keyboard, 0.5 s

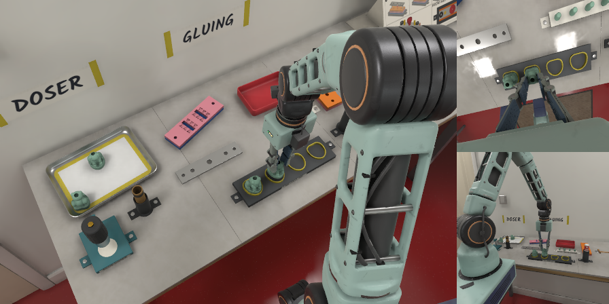R 135 824 498, -1 100 0, 85 1 53, 26. Base. Camera 906, 1 84 54, 100 -1 0

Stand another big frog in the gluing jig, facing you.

> f14 x10
